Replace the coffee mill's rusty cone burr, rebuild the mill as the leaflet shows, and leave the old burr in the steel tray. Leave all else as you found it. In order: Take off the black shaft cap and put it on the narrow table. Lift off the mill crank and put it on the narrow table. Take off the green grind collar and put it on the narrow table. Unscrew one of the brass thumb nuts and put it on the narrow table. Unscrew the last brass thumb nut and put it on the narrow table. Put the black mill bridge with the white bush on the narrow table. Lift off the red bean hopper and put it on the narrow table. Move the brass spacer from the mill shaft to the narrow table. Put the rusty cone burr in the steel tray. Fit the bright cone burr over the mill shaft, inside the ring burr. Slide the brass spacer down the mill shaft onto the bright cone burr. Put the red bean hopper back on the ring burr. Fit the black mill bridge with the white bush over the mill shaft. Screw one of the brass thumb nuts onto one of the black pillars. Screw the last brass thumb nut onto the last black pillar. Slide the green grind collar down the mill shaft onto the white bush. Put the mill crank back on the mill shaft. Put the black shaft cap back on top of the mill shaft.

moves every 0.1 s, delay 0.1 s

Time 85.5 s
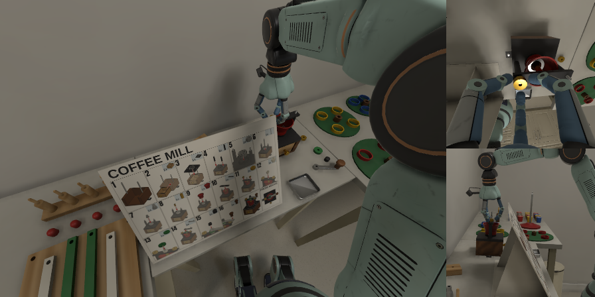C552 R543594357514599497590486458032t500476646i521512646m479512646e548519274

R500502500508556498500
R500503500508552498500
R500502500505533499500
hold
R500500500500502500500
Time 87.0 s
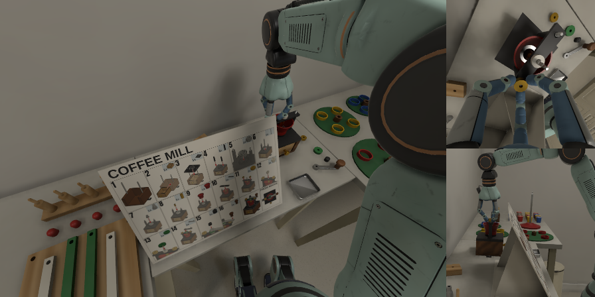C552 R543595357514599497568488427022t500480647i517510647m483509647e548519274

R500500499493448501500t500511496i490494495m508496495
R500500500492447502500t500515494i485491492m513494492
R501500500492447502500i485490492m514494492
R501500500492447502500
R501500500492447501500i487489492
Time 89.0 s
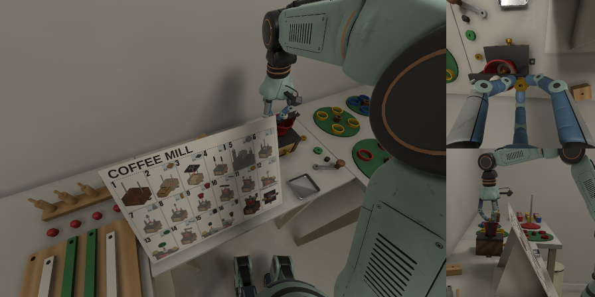C552 R543595357514599497402513486018t500483647i516508646m486508645e548519274

R500500499493446501500
R500500499493446501500m512495494
R500500499492446501500
R500500499492446501500
R500500499492446502500i485490492m512496495
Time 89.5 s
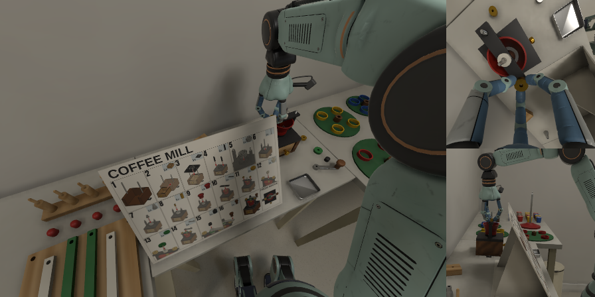C552 R542595357514599497453505412018t500483647i516508647m486508645e548519274

R501499499493450501500
R501500499496469500500
R501500499498489500500
R501500499499498500500
hold
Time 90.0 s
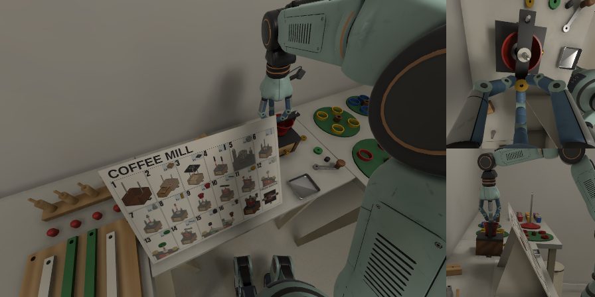C552 R542595357514599497499497400018t500484646i516509647m486508645e548519274

Rt500510496i489491494m509496496
R501499499500502500500t500503499i496497498m503499499
R501499499501505500500t500499500i501501500m499501500
R501498500503516499500t500497500i503502500m497502500
R501498500504529499500t500497500i503502500m497502500
R500499500505540499500t500498499
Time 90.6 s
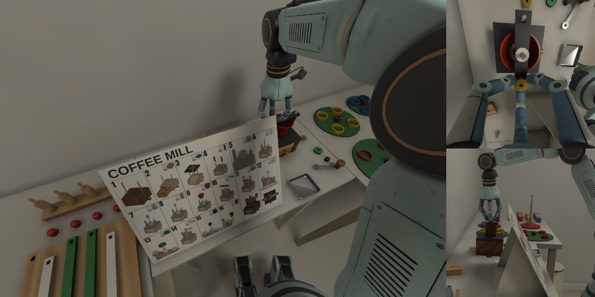C552 R543594357514599498476501403025t500480647i519510647m483510645e548519274

R500500500507548498500t500498499m499500500
R500500500508552498500m500500501
R500500500507552499500i500500499m499500501
R500500500507553499500t500499500m499501501
R500500500507553498500
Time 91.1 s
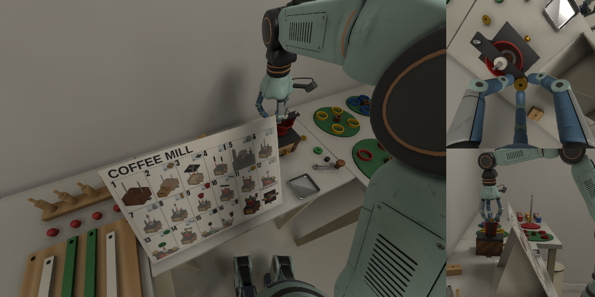C552 R543594357514599497411511455028t500478646i520511647m482511646e548519274

R500500500508552498500
R500500500508552498500
R500500500507552499500m499500500
R500500500507552499500
R501500500508552498500
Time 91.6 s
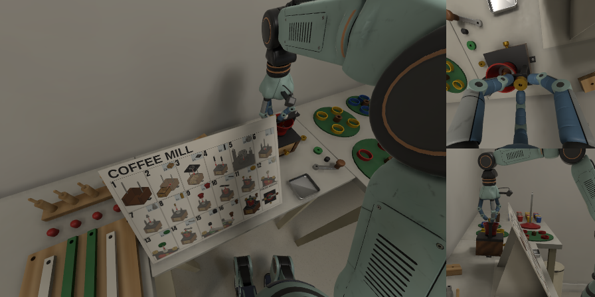C552 R543594357514599497421513560029t500478646i520511646m481511646e548519274

R500500500508552498500
R500500500507552499500
R500500500507553499500
R500500500508553498500
R500500500508552498500
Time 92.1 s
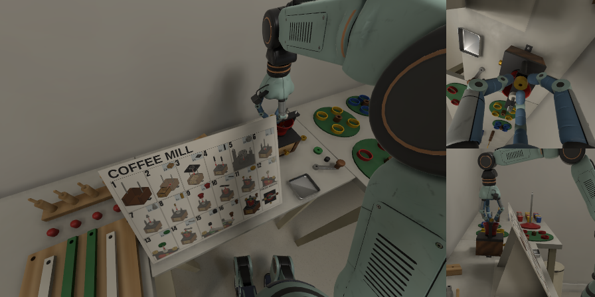C552 R543594357515599497507502600029t500478646i520511646m480511646e548519274

R500500499508553499500
R500500500508553499500
R500500500507552499500
R500500500507553498500
R500500500508553498500
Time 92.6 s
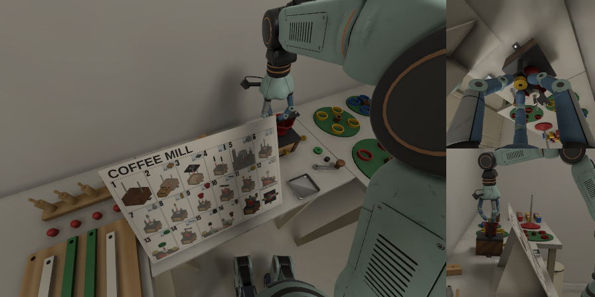C552 R543594357514599497587489548029t500478646i520511646m480511646e548519274

R500500500508552498500
R500501500508552499500
R500503500507549499500
R500502500504530499500
hold
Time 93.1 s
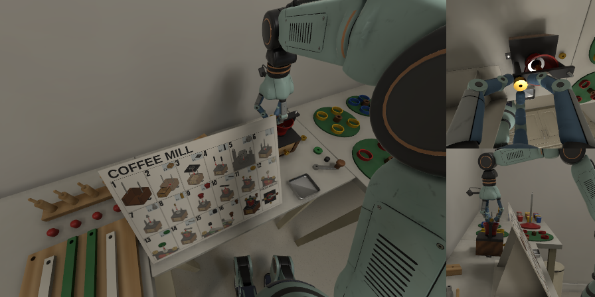C552 R543595357514599497592486464029t500478646i520511646m480511646e548519274

R500500500500502500500
hold
R500500500
R500500500500499500500t500504500i496498500m504498500
hold
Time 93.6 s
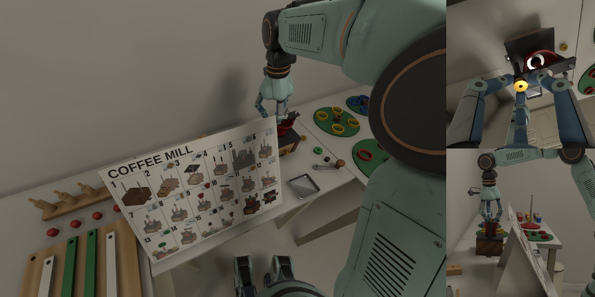C552 R543595357514599497592486463029t500478646i520511646m481511646e548519274

R500500500500498500500t500504500i496498500m504498500
Rt500504500i496498500m504498500
R500500500500498500500t500501500i499500500m501499500
R500500500499495500500t500504498i494496497m506496497
R500500500498488500500t500509495i488493493m512493493
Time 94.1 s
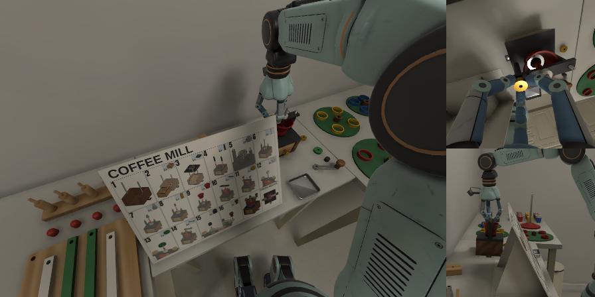C552 R543595357514599497594485468021t500481647i516509647m484509647e548519274

R500500500496472501500t500512494i485491491m515492491
R500499499494456502500t500511495
R500499499493448502500i487492493
R500499499492447501500
R500499499492446501500m515493492
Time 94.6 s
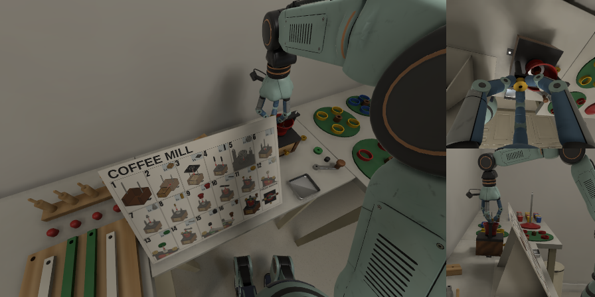C552 R543595357514599498589488545019t500482646i515509646m485508646e548519274

R500499500492446502500
R500499500492446502500
R501499499492446501500
R501499499492446501500
R501499500492446501500
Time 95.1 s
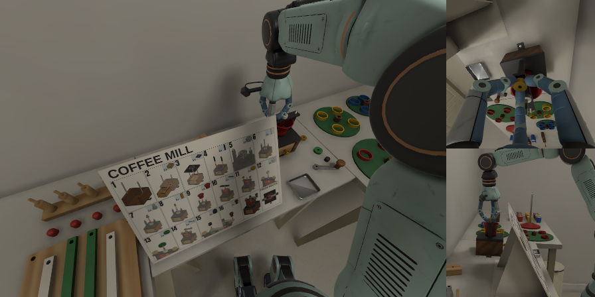C552 R543595357514599498518500598018t500482646i514508645m484508646e548519274

R501499500492445501500
R501499500492446501500
R501499500492446501500
R501500500492446501500
R501500500492446501500
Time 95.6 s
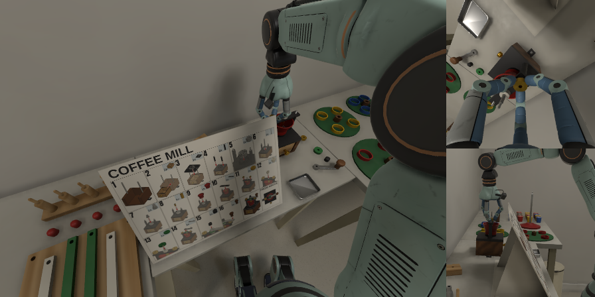C552 R542595357514599498419513557018t500483646i515508645m485509646e548519274

R501500500492446501500
R501500501492446501500
R501500501492445502500
R500500500492446502500
R500500500492446501500
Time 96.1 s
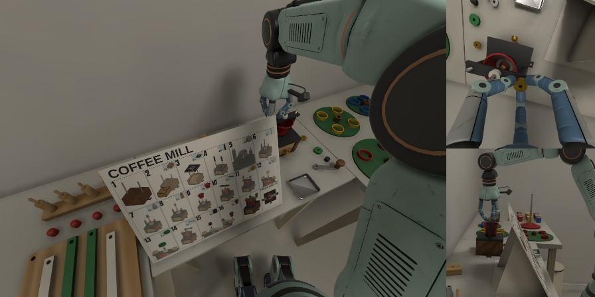C552 R543595357514599497410511458018t500483646i515508646m485509646e548519274

R500500500492446501500
R500500500493446501500
R500500500493445502500
R500500500493449502500
R500499500495468501500
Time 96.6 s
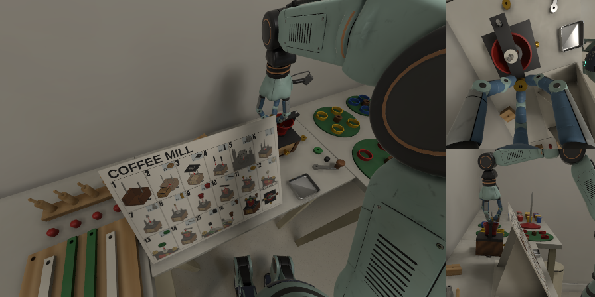C552 R542595357514599498479501402018t500483646i516508646m486509646e548519274

R500497500
R500491500
R501484499501502500500
R507482495502513500500
R514484491504527500500i486493493m513491493
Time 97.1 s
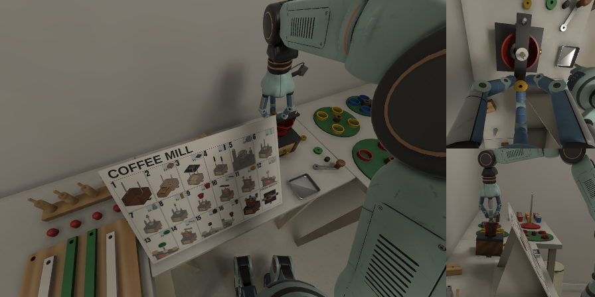C552 R543590357514599498493499400018t500483646i516508646m486509646e548518272

R521493486505540500500
R525504481506550501500
R527511480507553501500
R527514480506554501500
R527516480505554501500
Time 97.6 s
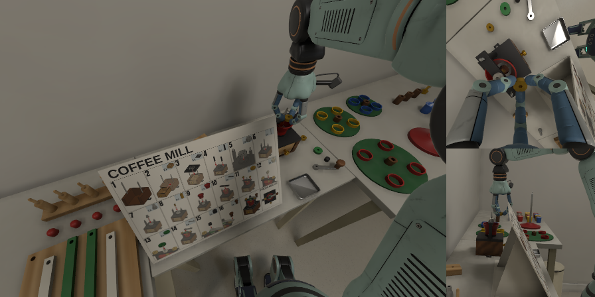C552 R555590348510599498421507439018t500483646i515508646m485508646e552513262

R527519480505554501500
R527521481504553501500
R527522480504554501500
R527524480503554501500
R527526480503554501500
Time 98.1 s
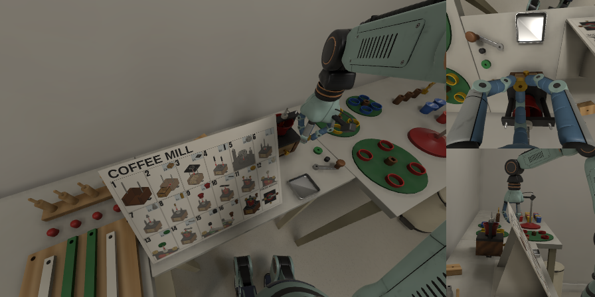C552 R572603336505600499411505546018t500483646i515508646m485508646e555511256

R527529480503554501500
R526532480502553501500
R526537480501552502500
R525542481501551502500
R519540486501539501500
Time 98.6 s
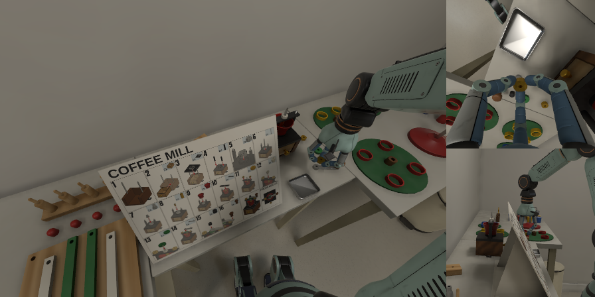C552 R586623325500600500491500600018t500483646i515508646m485508646e558512259

R512535491500525500500
R506526495500512500500
R502516498500504500500
R500507499m515493492
hold
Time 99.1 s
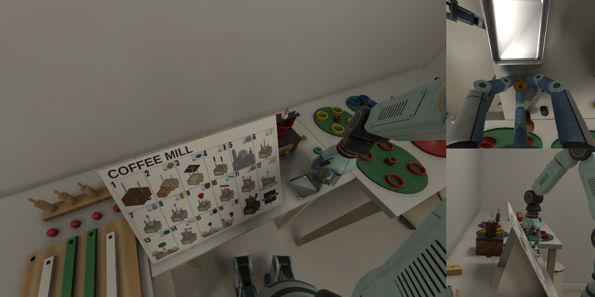C552 R589635322500600500515500599018t500483646i515508646m485508646e561514265

hold
hold
Rt500505497i493497497m507496496
R500501500t500499500i499500500m500499500
Rt500498500i502501500m498501500
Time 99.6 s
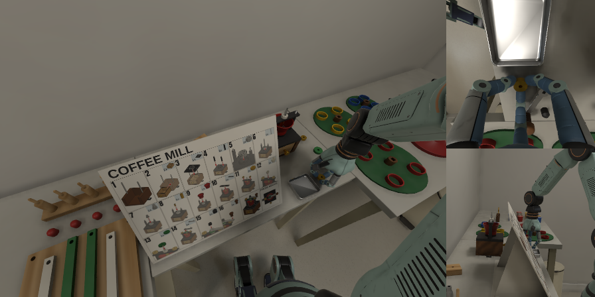C552 R589635322500600500514500599019t500482646i515509646m485509646e561514265

R500499500t500496500i504502500m497502500
R500491500m497502500
R500483500
R500476501t500498500i502501500m498501500
R500474501m498501500
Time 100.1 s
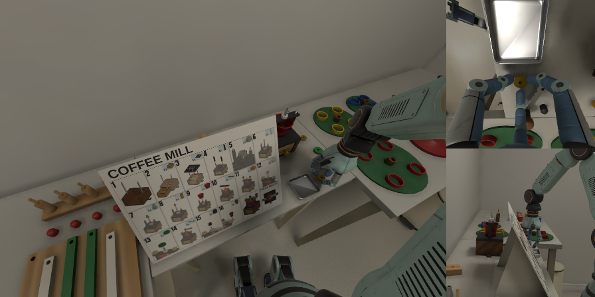C552 R589629323500600500514500599028t500478646i520511646m481511646e560513261

R500480500t500498501i501501500
R500487500
R500494500
hold
hold
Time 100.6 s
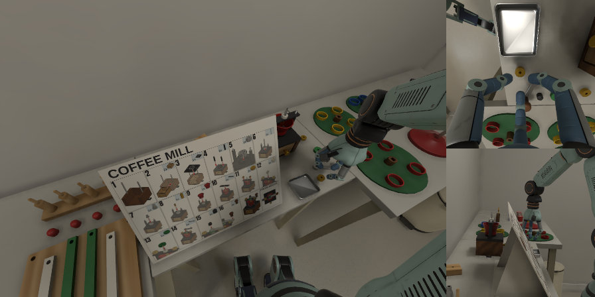C552 R589622322500600500514500599032t500476647i521512646m479512646e558511257

Ri501501500
Rt500492503i508504503m493504503
Rt500473505i524514505m477514505
Rt500459503i539523503m461523503
Rt500455497i541524497m458524497
Rt500469495i529517495m470517495
Rt500482495
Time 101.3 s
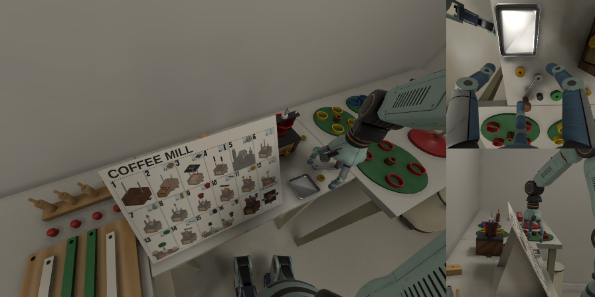C552 R589622322500600500514500599135t500425649i565538649m434538649e558511257

Rt500493498
hold
hold
R498489503500499500500t500506501i495497500m505497500
R495477507500497500500t500513500i490494499m510494499
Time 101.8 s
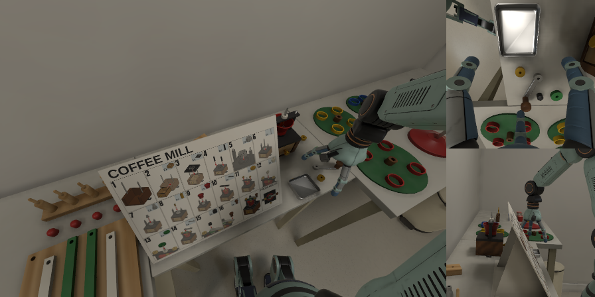C552 R589622323500600500514500599142t500418647i571541647m429541647e558511257

R488467513500494500500
R482460521500492500500t500509499i491495499m508495499
R478460526500490500500t500506500i490494500m510495500
R475462529500489500500t500505500i489494500m511494500
R473465532500488501500t500505500i489494500m511494500
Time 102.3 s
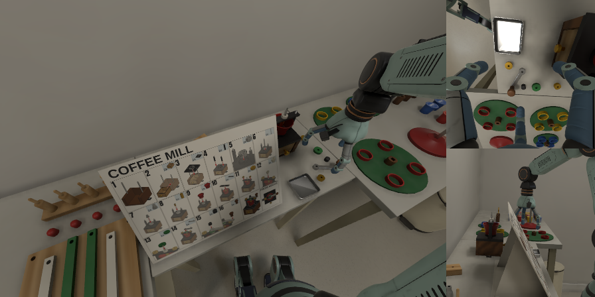C552 R579600334501600500498500600109t500435647i553531646m447531647e556510255

R471468533500487501500t500506500i489494500m510494500
R469472535500486500500t500508500i489494500m510494500
R468477537500486500500t500508500i489494498m510494499
R467487538500485501500t500509499i490494493m510494494
R469500537501485501500t500509500i489493489m510494491
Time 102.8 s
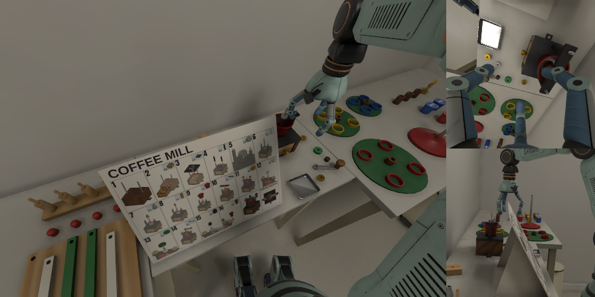C552 R562586354500600499472501596077t500446647i536521644m462522645e555515268

R476516528501489500500t500509500i490494489m511493488
R485527516500494500500t500512495i490494493m510494491
R493525507501497501500t500512491i497498496m509495495
R498517502t500512488i498499498m503499498
R500509500t500512491i497498500m503499500
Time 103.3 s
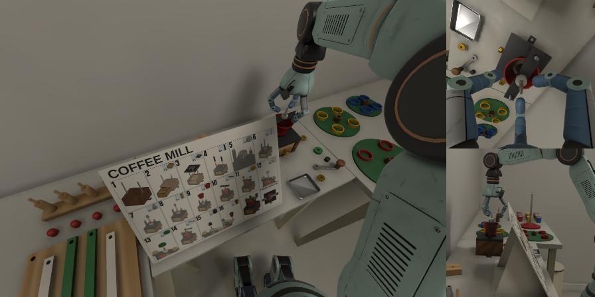C552 R554596362500600500461500592045t500464638i525514632m476514633e553520276

R500504500500500500500t500509495i497498500
Rt500504500i499499500m501499500
Rt500497503i496498498m505497498
Rt500498499i499500500m500499500
Rt500502498
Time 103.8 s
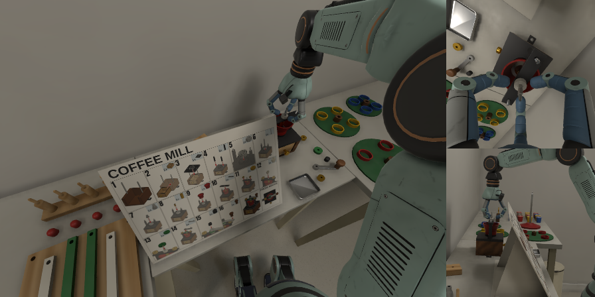C552 R554597362500600500461500592036t500470635i521512632m479512632e553520277

Rt500509498i497498501m504498501
R500503500t500507499m504498500
R500505499t500505500i496497500m505498500
R500505499t500504500i496497500m505497500
R500503500i495498500
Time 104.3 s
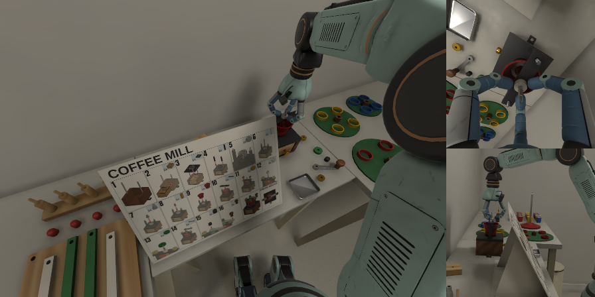C552 R554599362500600500461500592025t500478633i518510633m483510633e553520277

Rt500504500i495498500m505497500
R500501500t500504500i495498500m502499500
Rt500505500i500500499m500500499
Rt500501499i497499498m503498498
Rt500502497i494497496m507496496
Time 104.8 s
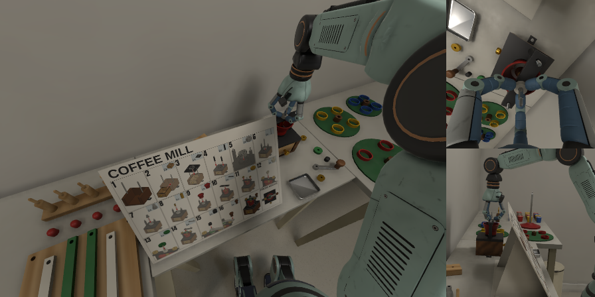C552 R554599362500600500461500592018t500483633i515509633m485508633e553520277

Rt500503496i491495494m509495494
Rt500504497i492495495
Rm508496495
R500499500
R500496500
R500485500
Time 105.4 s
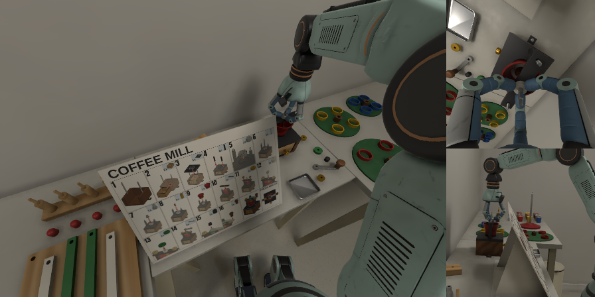C552 R554599362500600500461500592016t500483632i514508632m487507632e553520277

R500473500
R500464500
R501462500500499500500
R505473498500496500500
R510489495500493500500
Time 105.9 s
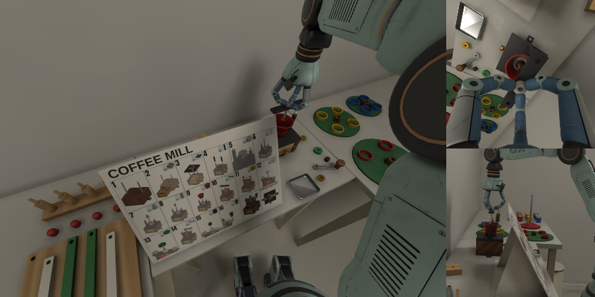C552 R555583362500600500459500591016t500483632i514507632m487507632e554519275

R515505492500488500500
R519516490500484500500
R521522489500483500500
R521526489500483500500
R521530489500483500500
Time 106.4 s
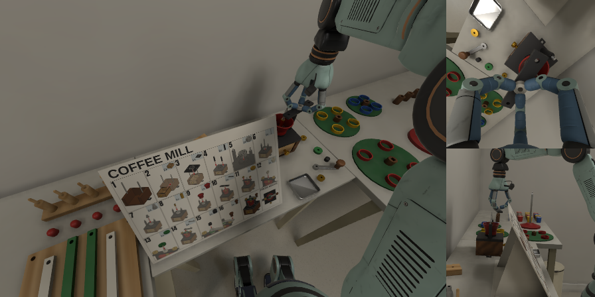C552 R565591356500600500435499576016t500483632i514507632m487507632e556517271

R521533488500482500500
R521535488500482499500i492497495m508497496
R522538489500483499500
R520542489500484500500
R519545490500484500500
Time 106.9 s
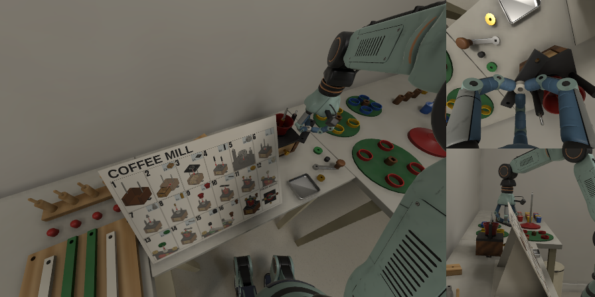C552 R577612350499600500414499550016t500483632i514508632m487507633e559517272

R516546491500487499500
R512545493500490499500
R506537496500494500500
R502528498
R501518499
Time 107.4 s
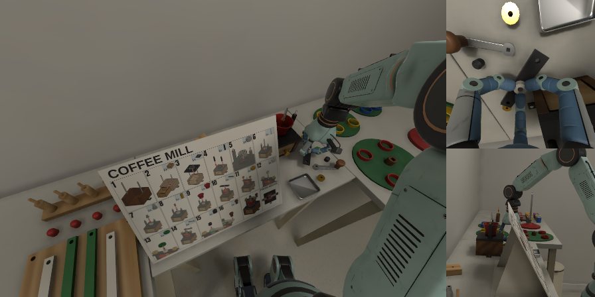C552 R582632347500600500407500536016t500483632i514508632m487507633e562522279

R500510500
R500504500
hold
R500500500
hold
Rt500503498i494498496m506498496
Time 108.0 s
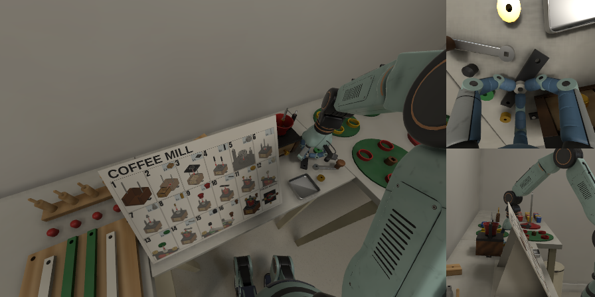C552 R582636347500600500407500536016t500483632i514508632m487507633e563523280

R500500500t500501500i498499499m502499499
R500501500t500499500i501500500m499500500
Rt500497500i503501500m497502500
R500499500t500496500i503502500m497502500
R500491500
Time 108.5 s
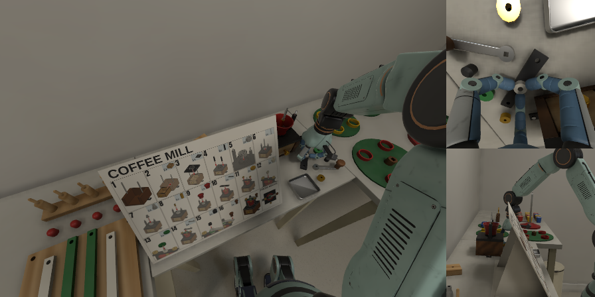C552 R582637347500600500407500536022t500480632i517509633m484509633e563523280

R500484500t500499500i502502500m497502500
R500483500
R500487500
R500493500
hold
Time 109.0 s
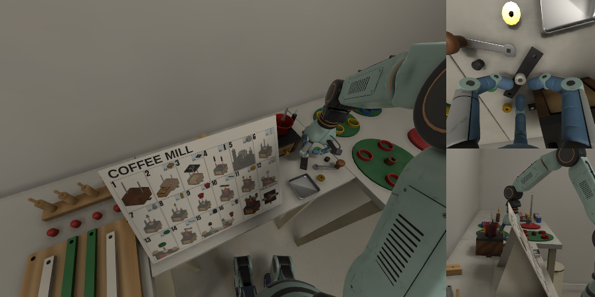C552 R582629347500600500407500536027t500479632i518511633m481511633e562521277

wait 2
Rt500498502i502501502m498501502
Rt500485511i513508511m487508511
Rt500466516i532519516m468519516
Rt500454512i545526511m456526511
Rt500459504i539522503m461523503
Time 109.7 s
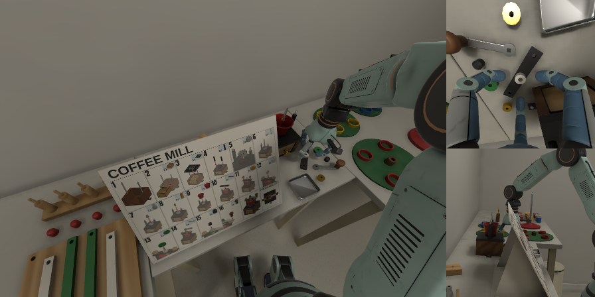C552 R582629347500600500407500536093t500446649i547528649m452528649e562521277

Rt500472498
hold
Ri503502499
hold
R500494500t500512500i490494499m510494499
R500483500t500513500i490494500
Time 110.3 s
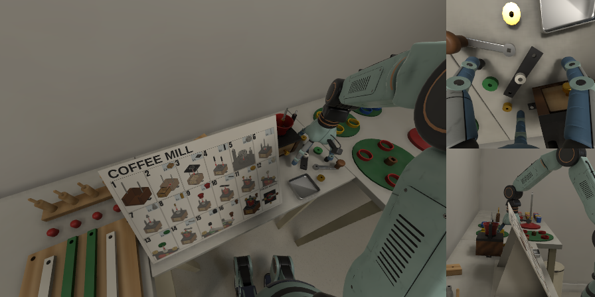C552 R582629347500600500407500536141t500421647i568539647m432540648e562520276

R499470501t500511500i491495500m508495499
R497457502500499500500t500507499i491495499m509495499
R495449503500498500500t500505500i491495500m510494500
R492448505500498500500t500505500i490494500m510494500
R487449507499497500500t500506500i491495500m509495500
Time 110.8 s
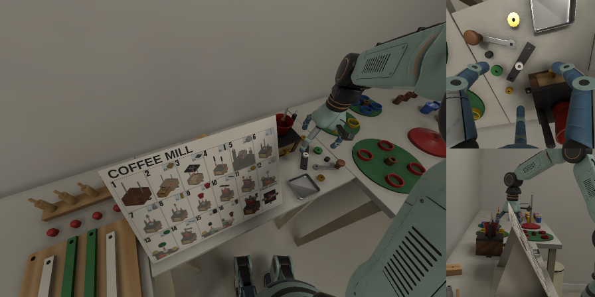C552 R580605349500600501406500534107t500436647i552530647m448530647e559516269

R482450510499495500500t500507500i496498500m504497500
R476457514500493500500t500508500i497498500m504498500
R467467518500492500500t500497500i498499500
R461487521500491501500t500500501i492495500m508496500
R460510522500490501500t500503500i499499500m501500500
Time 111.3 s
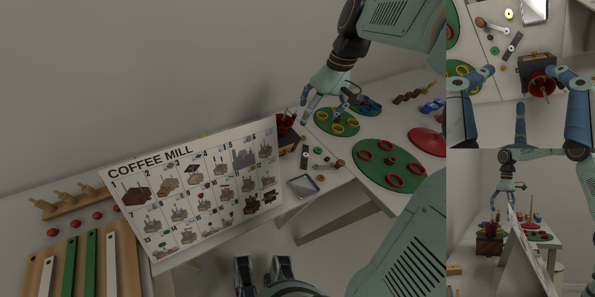C552 R565586357500600500402500522093t500440647i545526647m455526647e556517271

R467527518500491500500t500506500m499500500
R479535511500494500500
R489532505500497501500
R495523502
R499513500
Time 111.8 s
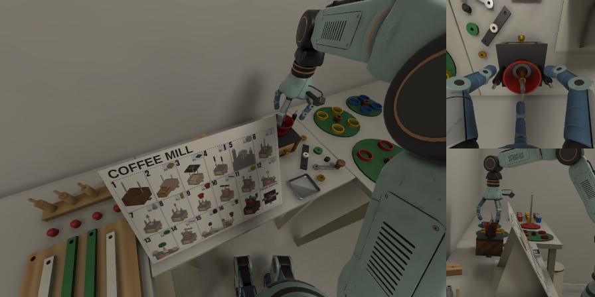C552 R555600362500600500401500512090t500446647i545526647m454526647e553521278

R500505500
R500501500
hold
hold
R500502499t500504500i496498500m504498500
R500504499
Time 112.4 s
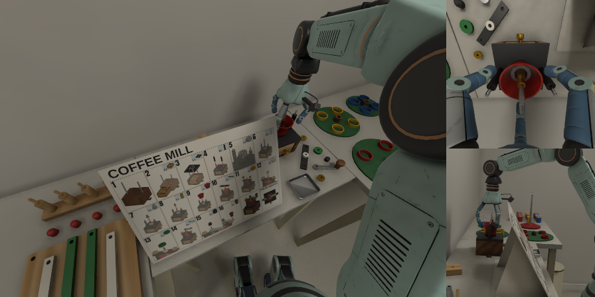C552 R554602362500600500401500512090t500446647i545526647m454526647e553521278

R500504500i496498500m504498500
R500503500t500504500i496498500m504498500
R500503500t500504500i496498500m504498500
Rt500505500i496498500m504498500
R500501500t500505500i496497500m504497500
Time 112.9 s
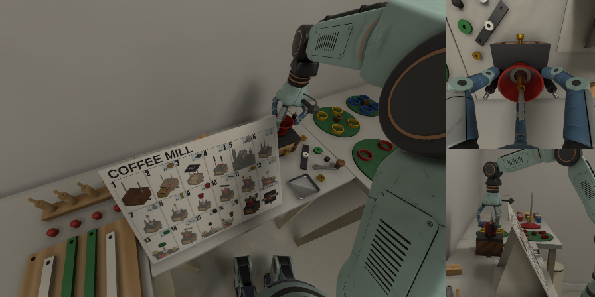C552 R554604362500600500401500512076t500453647i539523647m460523647e553521278

Rt500505500i496497500m504497500
Rt500505500i500500499m501500500
Rt500503499i496498499m504498499
Rt500506498i491495498m509495498
Rt500508498i486492497m513492497
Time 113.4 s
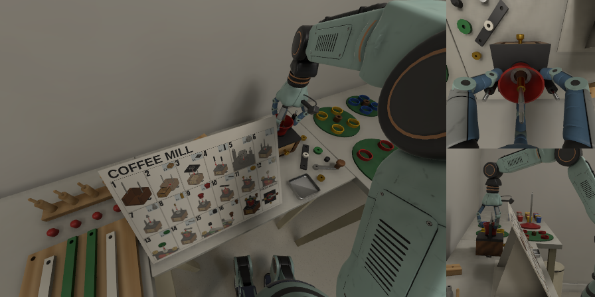C552 R554604362500600500401500512070t500457647i538522646m463522646e553521278

R500499500m512493498
R500496500i488493498
R500484500
R500471500m512495498
R500459500i488494498
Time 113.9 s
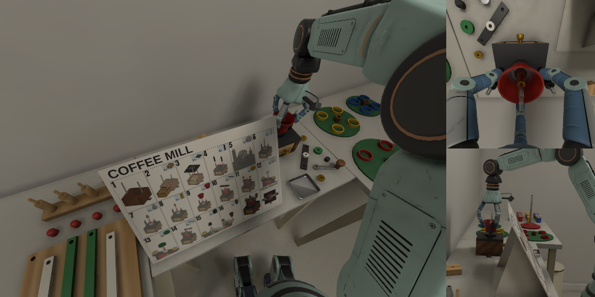C552 R554597362500600500401500512069t500458646i537521646m463521646e553520277

R500452500
R500450501
R501451502
R504458505500498500500
R509470509500495500500
